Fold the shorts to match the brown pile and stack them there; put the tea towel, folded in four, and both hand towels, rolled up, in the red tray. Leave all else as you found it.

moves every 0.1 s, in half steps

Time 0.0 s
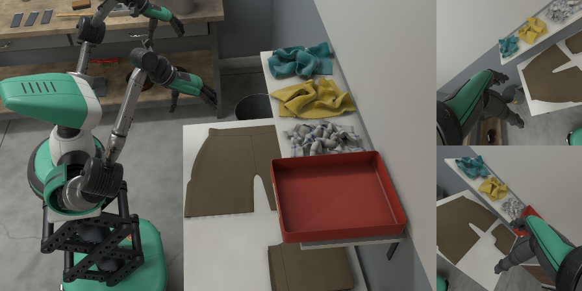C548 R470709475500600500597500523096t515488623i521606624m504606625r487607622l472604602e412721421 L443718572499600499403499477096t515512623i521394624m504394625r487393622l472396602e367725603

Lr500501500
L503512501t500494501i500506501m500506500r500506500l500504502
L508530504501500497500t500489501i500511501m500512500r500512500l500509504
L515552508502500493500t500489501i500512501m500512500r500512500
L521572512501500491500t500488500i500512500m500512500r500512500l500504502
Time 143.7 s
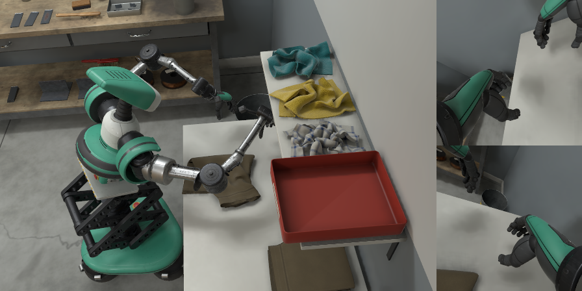C548 R531841574489599500531503595060t515509624i521584625m504585625r488585621l473587609e479815488 L491841600503599490419497442060t515491624i521415625m504415625r487415622l473413609e409795651

B484479519
R499500498 B481474522
B478470526
B476466530
B473462533
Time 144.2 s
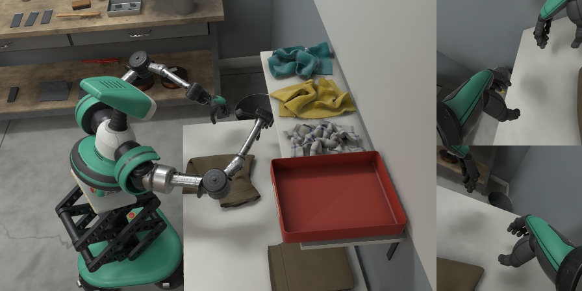C548 R526841571489599499522503597060t515509624i521584625m504585625r488585621l473587609e483815481 L484841594504599490424497435060t515491624i521415625m504415625r487415622l473413609e398795637

B471458535
B470456537
B469454540
B467453541
B466452542
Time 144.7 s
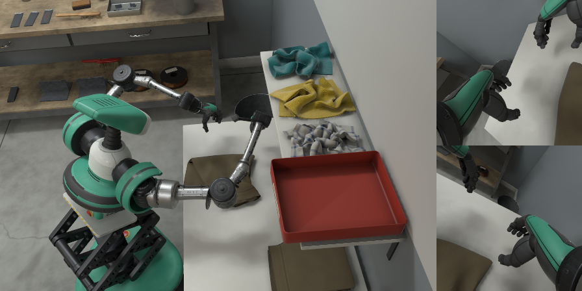C548 R519841566489599498508503600060t515509624i521584625m504585625r488585621l473587609e489815470 L475841582506599491434497425060t515491624i521415625m504415625r487415622l473413609e383795613

B466452542
B466451542
B467452541
B468453540
B469455538
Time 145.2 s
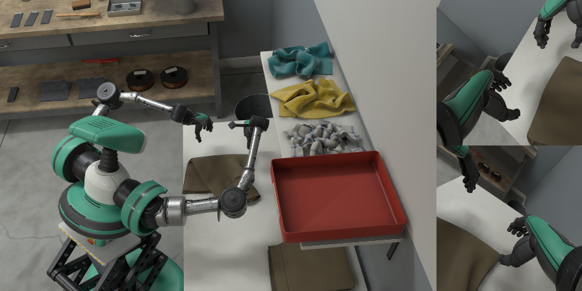C548 R513841559490599496493503600060t515509624i521584625m504585625r488585621l473587609e498815460 L466840568507599492447497415060t515491624i521415625m504415625r487415622l473413609e371795585

B470457537
B472461534
B474464531
B477467528
B480471526
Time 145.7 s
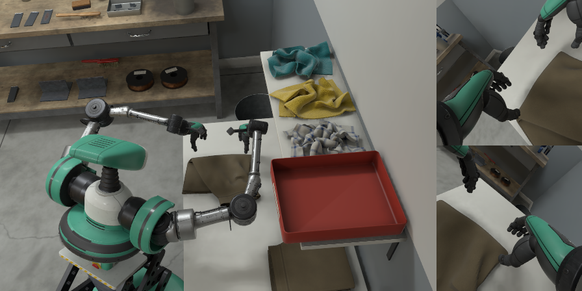C548 R509841553490599495480503598060t515509624i521584625m504585625r488585621l473587609e506815453 L461840556508599493458497409060t515491624i521415625m504415625r487415622l473413609e365795561

B483476522
B485480517
B489485513
B493490509
B496496504
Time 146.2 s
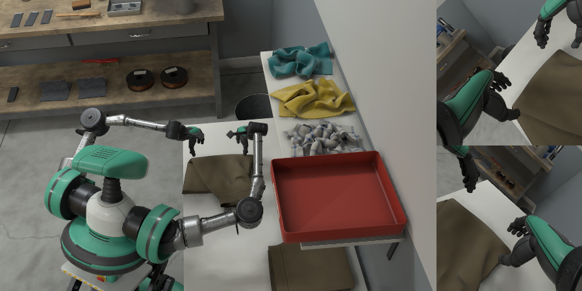C548 R507841550491599494474503597060t515509624i521584625m504585625r488585621l473587609e510815450 L459840550509599493463497407060t515491624i521415625m504415625r487415622l473413609e362795549

hold
hold
hold
hold
R504508499497500499500 L504508499498500501500
